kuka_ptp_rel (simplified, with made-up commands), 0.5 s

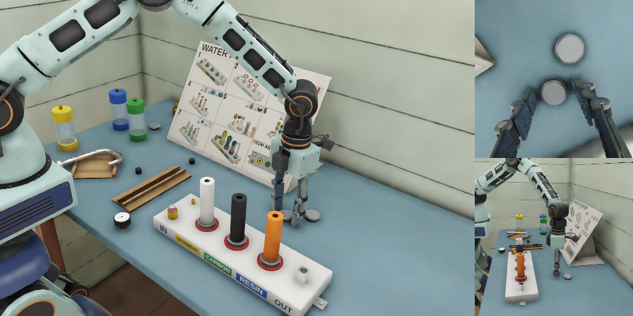R joints 29 52 -23 83 25 50 -45, 450 -400 866, 1 0 -100, -26 -97 0, 56. Torso joints 377. Base. Camera -239 -770 1471, 68 52 -52, 63 -78 4

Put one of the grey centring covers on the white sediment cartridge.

PTP_REL {A1 0.07, A2 0.26, A3 0.07, A4 -0.13, A5 0.03, A6 -0.09, A7 0.00}
GRIP(30.6)
